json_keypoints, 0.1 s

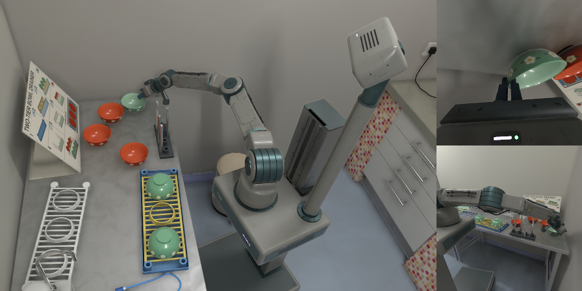R 215 -784 853, 42 -52 -74, 88 42 20, 6. Base. Camera 676 585 2047, -40 -56 -72, -87 47 11
{"arm": {"points": [164.0, -721.7, 941.8, 203.2, -789.8, 850.1, 226.1, -778.7, 855.4]}, "base": [0.0, 0.0, 0.000]}

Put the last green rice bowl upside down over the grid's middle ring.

{"arm": {"points": [159.7, -723.1, 943.7, 200.0, -790.8, 852.3, 223.4, -779.3, 857.9]}, "base": [-0.2, 0.0, 0.000]}
